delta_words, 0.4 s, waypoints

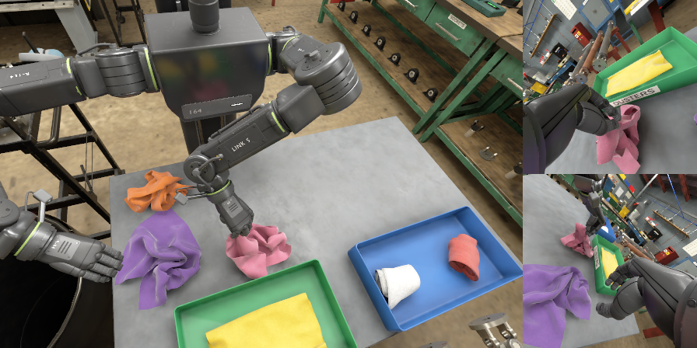R -272 560 141, 17 98 -4, 97 -18 -18, 32, tips 13 17 104, 17 62 105, 3 62 105, -11 62 102, -23 64 92. L -15 612 224, 7 99 -8, -69 11 71, 0, tips 11 -32 105, 21 -38 104, 2 -41 106, -11 -38 102, -23 -40 92. Base. Camera 1563, 7 83 55, 100 -8 0

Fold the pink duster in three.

R right 1 down 1 cw 1 tipleft 1 L right 3 up 6 cw 1 open 1t504481492i496507497m502506496r500500500l500500500
